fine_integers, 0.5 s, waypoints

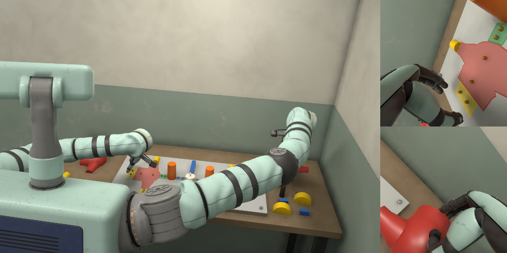R 637 -565 128, 0 0 -100, 100 -1 0, 47, tips 14 10 94, 21 70 109, 2 69 106. L 560 -22 56, 6 41 -91, -100 2 -6, 46, tips 13 -10 104, 18 -69 105, 4 -68 105. Base. Camera -465 -357 760, 89 11 -45, 14 -99 4
63711,-56521,12763,22347,22072,56,4734,1437,969,9367,2056,6982,10860,247,6944,10640,56021,-2199,5649,-19594,19660,3659,4623,1262,-970,10444,1799,-6886,10529,352,-6820,10545,0,0,0

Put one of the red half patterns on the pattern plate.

63381,-56292,13217,22356,22102,20,3367,1324,1568,9102,1980,5992,10878,278,5718,10373,55722,-1984,5847,-19607,19539,3545,4655,1247,-983,10444,1803,-6875,10530,359,-6759,10517,0,0,0
